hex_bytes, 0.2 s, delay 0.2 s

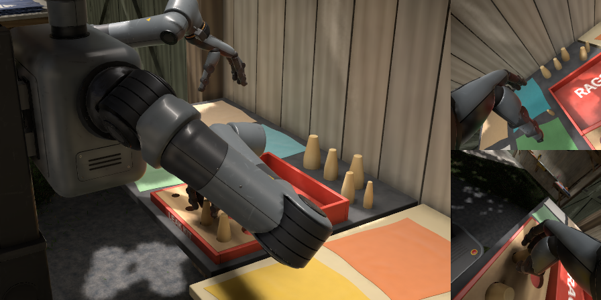R -43 656 1184, -1 100 2, -65 -2 76, 36, tips 16 20 124, 26 73 125, 6 73 125, -13 40 67. L -8 464 1495, 0 100 0, -86 0 -51, 96, tips 17 13 122, 29 -106 123, 6 -107 125, -18 -107 121. Base. Camera 722, 0 40 92, 100 0 0

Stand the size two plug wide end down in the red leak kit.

7D27F26EC82980981C9FB800800800800800800800800800800800800800800800800800800000800800800800800800800800800800800800800800800
